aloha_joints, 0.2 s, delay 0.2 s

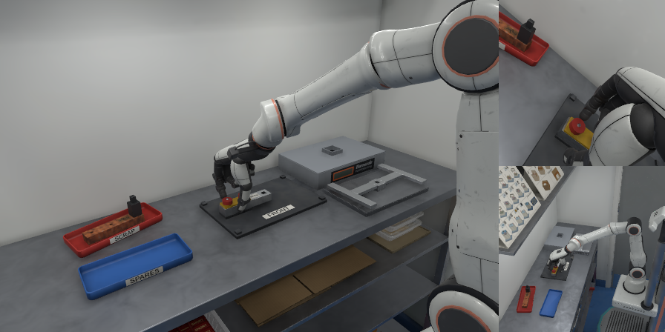R joints -10 5 115 3 22 -16, 638 137 65, 7 2 -100, 97 24 7, 30, tips 22 34 176, 21 110 178, 9 62 105, -14 57 94, -30 56 84. Torso joints 368. Base. Camera -151 450 531, 83 -38 -40, -43 -90 -3
[-0.177, 0.082, 2.012, 0.049, 0.386, -0.287, 0.22, 0.022, 0.034, 0.176, 0.021, 0.110, 0.178, 0.009, 0.062, 0.105, -0.014, 0.057, 0.094, -0.030, 0.056, 0.084, 0.368, 0.000, 0.000, 0.000]

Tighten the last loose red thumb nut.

[-0.120, 0.169, 1.892, 0.363, 0.569, -0.899, 0.17, 0.021, 0.037, 0.177, 0.022, 0.100, 0.179, 0.009, 0.062, 0.106, -0.014, 0.057, 0.094, -0.029, 0.056, 0.084, 0.368, 0.000, 0.000, 0.001]
